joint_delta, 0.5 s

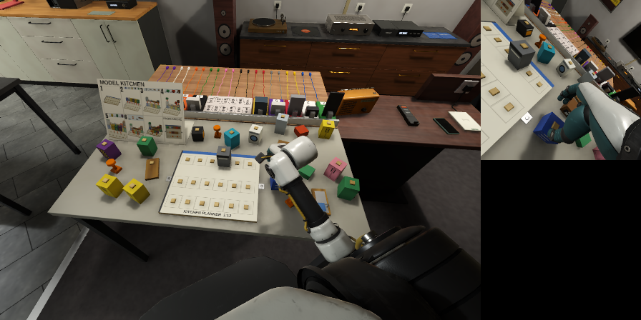R joints -2 22 120 8 -82 25, 421 -333 109, 1 0 -100, 97 -26 1, 63, tips 15 8 125, 24 86 126, 7 86 125, -10 40 66, -21 39 60. Torso joints 443. Base. Head -24 50. Camera 60 -35 695, 58 -26 -77, -41 -91 0

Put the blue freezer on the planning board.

R464512515450491595499t501500500i500500500m500500500r500500499l500500500 B500500500
